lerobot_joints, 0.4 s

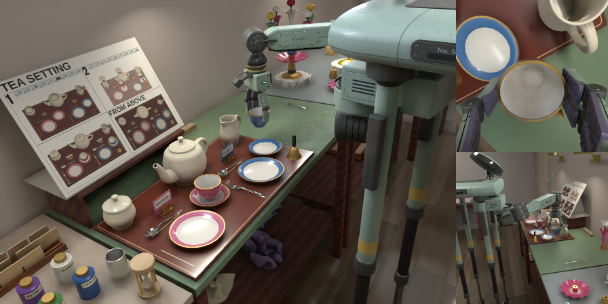R joints 70 109 -74 121 -66 93 -18, 610 -33 111, 1 0 -100, 95 -31 1, 71. Torso joints 543. Base. Camera -219 843 643, 66 -57 -49, -69 -72 -9
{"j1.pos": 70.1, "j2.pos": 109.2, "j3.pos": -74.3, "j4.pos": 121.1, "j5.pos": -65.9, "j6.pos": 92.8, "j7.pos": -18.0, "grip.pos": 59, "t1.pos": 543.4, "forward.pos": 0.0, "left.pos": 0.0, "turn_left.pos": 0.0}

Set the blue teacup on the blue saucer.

{"j1.pos": 69.8, "j2.pos": 109.3, "j3.pos": -70.7, "j4.pos": 131.0, "j5.pos": -62.8, "j6.pos": 91.0, "j7.pos": 6.7, "grip.pos": 51, "t1.pos": 544.4, "forward.pos": 0.1, "left.pos": 0.0, "turn_left.pos": 0.0}
